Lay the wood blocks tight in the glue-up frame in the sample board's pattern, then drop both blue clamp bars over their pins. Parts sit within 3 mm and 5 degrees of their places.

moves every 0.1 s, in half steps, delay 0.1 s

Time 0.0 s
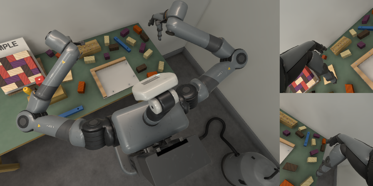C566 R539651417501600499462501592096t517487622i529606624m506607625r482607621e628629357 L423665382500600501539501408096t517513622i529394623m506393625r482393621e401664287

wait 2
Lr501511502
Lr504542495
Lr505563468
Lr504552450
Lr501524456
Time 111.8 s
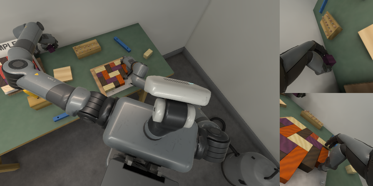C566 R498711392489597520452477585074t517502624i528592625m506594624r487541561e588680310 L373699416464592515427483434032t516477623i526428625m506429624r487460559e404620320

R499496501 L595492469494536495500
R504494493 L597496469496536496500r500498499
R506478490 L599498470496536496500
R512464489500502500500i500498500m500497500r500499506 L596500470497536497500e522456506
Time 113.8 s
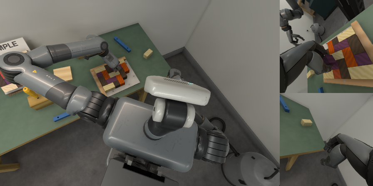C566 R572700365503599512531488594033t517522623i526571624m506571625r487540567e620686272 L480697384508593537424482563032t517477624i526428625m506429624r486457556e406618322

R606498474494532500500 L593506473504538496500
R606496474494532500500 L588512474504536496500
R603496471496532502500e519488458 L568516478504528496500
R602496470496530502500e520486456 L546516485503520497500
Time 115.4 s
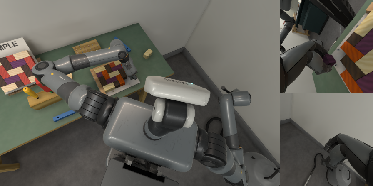C566 R662696331502600501583498556033t517522623i526572624m506571625r487540567e628674230 L507701376525591534452481586032t517477624i526428625m506429624r486457556e413644334

R526498491
hold
R500500500500500500500
Lm500506498
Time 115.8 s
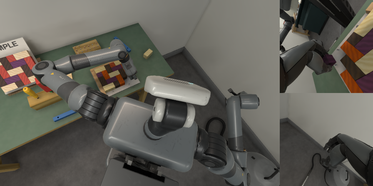C566 R669695329503600501583497556033t517522623i526572624m506571625r487540567e628673229 L507701376525591534452481586032t517477624i526428625m506429624r486457556e413644334

hold
L500500500
L496514502
L495530503499500501500
L496544502
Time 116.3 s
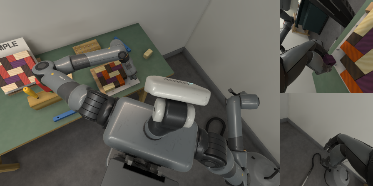C566 R669696329503600501583497556033t517522623i526572624m506571625r487540567e628673229 L507703376525591534452481586032t517477624i526428625m506429624r486457556e413645334

L499552501t501491498i500505499m500504499
L499544499t500497500i500502500m500501500
L497528497t500501500i500499500m500499500
L499514499t500501500i500499500m500499500
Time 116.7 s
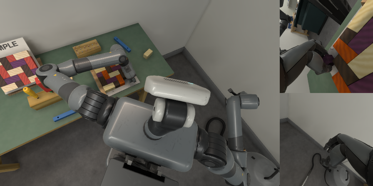C566 R669696329503600501583497556033t517522623i526572624m506571625r487540567e628673229 L506713377525591533452482586032t517477624i526428625m506429624r486457556e415650334

Lt500502500i500498500m500498500
Lt500502500i500498500m500498500
L500498500500500503500t500503500i500497500m500497500
L501494499499498513500i500498500m500499500r500501502
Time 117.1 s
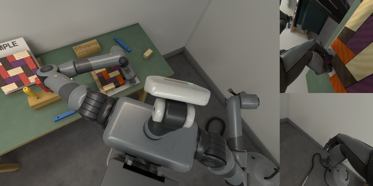C566 R669695329503600501583497556033t517522623i526572624m506571625r487540567e628673229 L506715376525591533452482586037t516480624i526426625m506426624r486457556e415650333

L504488498497496524500r500501505
L507484498496494531500i500501500r500503506
L506484500496492534500m500499500r500502507
L502488507496490534500r500501505
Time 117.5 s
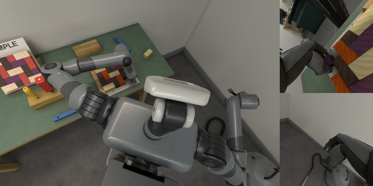C566 R668695329503600501583497556033t517522623i526572624m506571625r487540567e628673229 L506713376509594532453475585040t516482624i526424625m506425624r487459561e419651339

L497490516498490533500r500500504
L489494525499494523500
L483496531499496510500
L482498527500498503500
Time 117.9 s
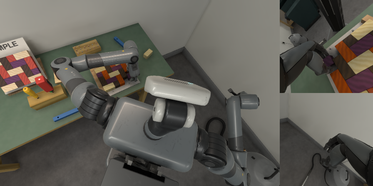C566 R669696329503600501583497556033t517522623i526572624m506571625r487540567e628673229 L505710379485594530454466582041t516482624i526425625m506424624r487460566e426651346

L485500516
L496500502
L504498493
Lm500501500
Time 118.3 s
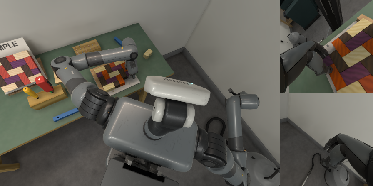C566 R669695329503600501583497556033t517522623i526572624m506571625r487540567e628673229 L502710383484594530454466582041t516482624i526424625m506424624r487460567e426651346

L503500497
hold
hold
L500480497
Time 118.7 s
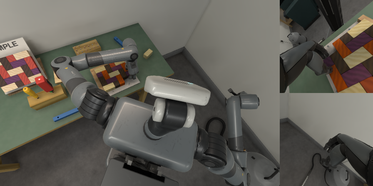C566 R669695329503600501583497556033t517522623i526572624m506571625r487540567e628673229 L503710382484594530454466582040t516482624i526425625m506425624r487460567e426651346

L503462497499498499500t500502500i500498500m500498500
L509464508497490495500t500508500i501492500m500492500
L515474519492480488500t500513500i501487500m500487500
L517486526489476485500t500517500i502484500m500483500
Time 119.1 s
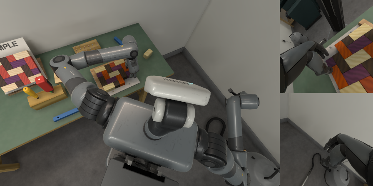C566 R669695328503600501583497556033t517522623i526572624m506571625r487540567e628673229 L504704382485595529450467581045t516484624i526422625m506422625r487460567e426649347

L517496529491472484500t500513500i501487500m500487500
L519500530493470483500
L520498531493470483500
L520498531494468486500e503504500
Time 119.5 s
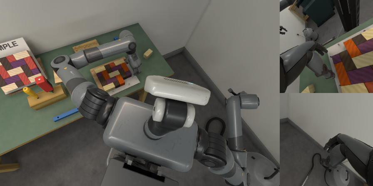C566 R669696329503600501583497556033t517522623i526572624m506571625r487540567e628673229 L508702388492598520431480570079t516501624i528405625m506405625r487460567e427651347

L519500533495468488500
L519500533498468487500
L520500531498466487500
L520500531498466490500
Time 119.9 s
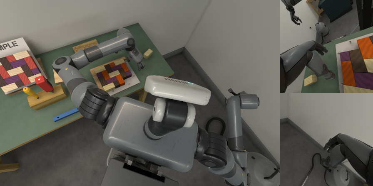C566 R669696329503600501583497556033t517522623i526572624m506571625r487540567e627673229 L513702395498599514415491552080t516502624i528404625m506405625r487460567e428652347

L522498533498466490500
L522498533500466492500
L523500531501464493500
L523500531500464494500
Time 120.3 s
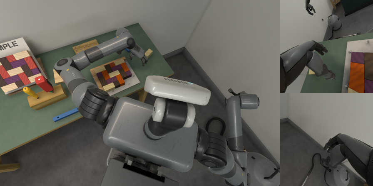C566 R669696329503600501583497556033t517522623i526572624m506571625r487540567e627673229 L518702402502599512404498527080t516502624i528404625m506405625r487460567e429655347

L522500533498464496500
L523500534498464496500
L525500533500466494500
L523498531500466494500
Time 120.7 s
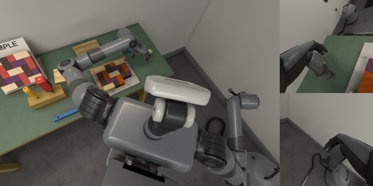C566 R669695329503600501583497556033t517522623i526572624m506571625r487540567e627673229 L523702410502599511400502500080t516502624i528404625m506405625r487460567e432657348

L522498533498464496500
L523500534497464497500
L525500533497464497500
L522500533497464497500
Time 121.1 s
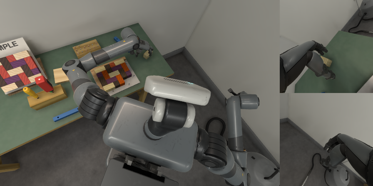C566 R668695329503600501583497556033t517522623i526572624m506571625r487540567e627673229 L528702417502600510404505473080t516502624i528404625m506405625r487460567e436660349

L522502533497466497500
L522506533497466497500
L522510533497464497500
L522514530497464497500
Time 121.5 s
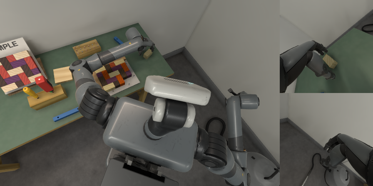C566 R669695329503600501583497556033t517522623i526572624m506571625r487540567e627673229 L533702424502600507415506448080t516502624i528404625m506405625r487460567e443663352

L520514529497466497500
L519514527497468497500
L516514525497472497500
L509508514499482499500
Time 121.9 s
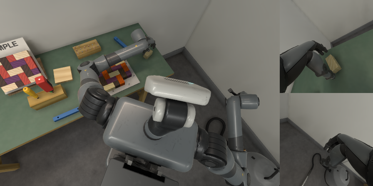C566 R669695329503600501583497556033t517522623i526572624m506571625r487540567e627673229 L538706431503600504432505427080t516502624i528404625m506405625r487460567e451666353

hold
hold
hold
hold
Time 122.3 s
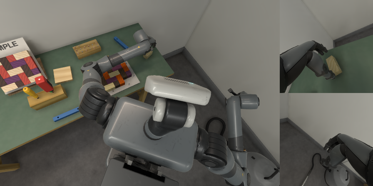C566 R669696329503600501583497556033t517522623i526572624m506571625r487540567e628673229 L539707433503600504438505422080t516502624i528404625m506405625r487460567e454667353

L500522500e500502500
L500542500t501499500i500501500m500503500e503508497
L500546500t501493500i499506500m500508500
L500540500t500489500i499510500m500511500
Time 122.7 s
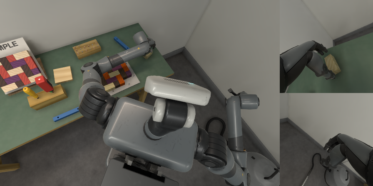C566 R669696329503600501583497556033t517522623i526572624m506571625r487540567e628673229 L539711433503600504438505422080t516502624i528405625m506405625r487460567e454668353

L499524499i499510500m500505500
Lt500501500i500497500m500501500
L500504497t501495501i500498500m500503500r500500499
L500502500t501490500i500502500m500506499r500500497
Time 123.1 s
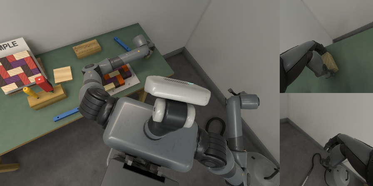C566 R669695328503600501583497556033t517522623i526572624m506571625r487540567e628673229 L539716433503600504438505422069t516497624i527410625m506411625r487460567e455670352

L500482500t501487500i500505500
L500458500i500505500m500507499r500500497
L500430500t500487500i500506500m500509499r500500497
L500410500r500500497
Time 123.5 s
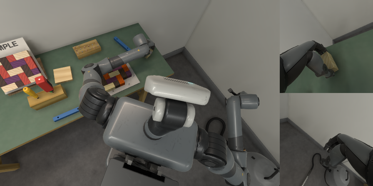C566 R669696329503600501583497556033t517522623i526572624m506571625r487540567e628673229 L539713433503600504438505422068t517495624i527410625m506411624r487460563e454669352

L500400500r500500497
L500396500
L500392500t501487500r500499497
L500392500
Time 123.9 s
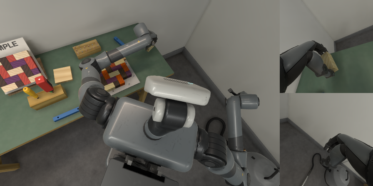C566 R669696329503600501583497556033t517522623i526572624m506571625r487540567e628673229 L539692433503600504438505422067t517495624i527411625m506411624r487460560e453662356

L499394499e503452524
L501394499r500499499
L500396500
L500400500
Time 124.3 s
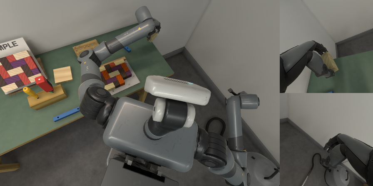C566 R669695329503600501583497556033t517522623i526572624m506571625r487540567e628673229 L539668432504600504438505422067t517495624i527411625m506411624r487459558e454652361

L500420500r500499499
L500446500
L499474499
L500492500
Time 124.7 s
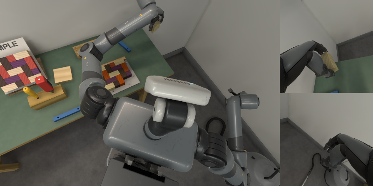C566 R669696329503600501583497556033t517522623i526572624m506571625r487540567e628673229 L539650432504600504438505422067t517495624i527411625m506411624r486457557e456645365

hold
L500500500
B501500500
B509500500
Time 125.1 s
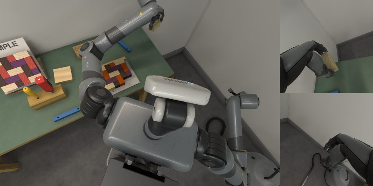C566 R669696329503600501583497556033t517522623i526572624m506571625r487540567e628673229 L539649432504600504438505422067t517495624i527411625m506411624r486457556e457644365

B524500500
B539500500
L504510514499500501500 B548500500
B549500500
